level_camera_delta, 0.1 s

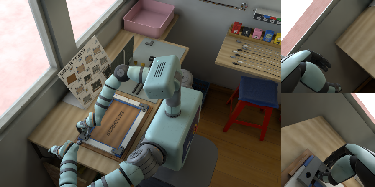R -338 1336 876, -2 100 0, -90 -2 44, 17, tips 13 23 104, 17 52 106, 4 53 104. L -422 1257 680, -9 99 4, 90 10 -42, 42, tips 12 -12 105, 18 -66 105, 3 -66 105. Base. Camera 1384, 0 75 66, 100 0 0

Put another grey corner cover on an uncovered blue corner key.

R500503500500500500485t502517495i501485494m499497500 L500500500500500500499t500500500i500500500m500500500 B500500500
